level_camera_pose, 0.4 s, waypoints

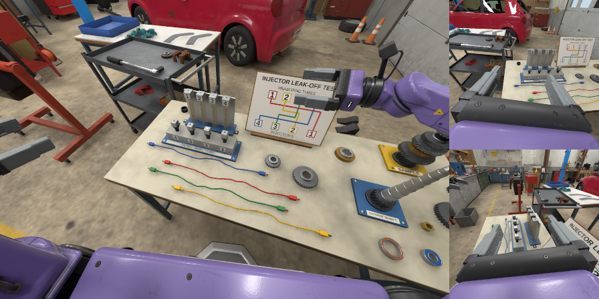R 215 225 388, -88 15 46, 43 -19 88, 94. L -421 240 222, 40 23 89, 89 12 -43, 94. Base. Camera 584, 0 79 61, 100 0 0
R554556347412515546543481588094 L395560306540523589589512457094 B500500500

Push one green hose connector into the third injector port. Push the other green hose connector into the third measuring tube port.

R557583362439522576573478565094 L397595319533560573583519447094 B499500500
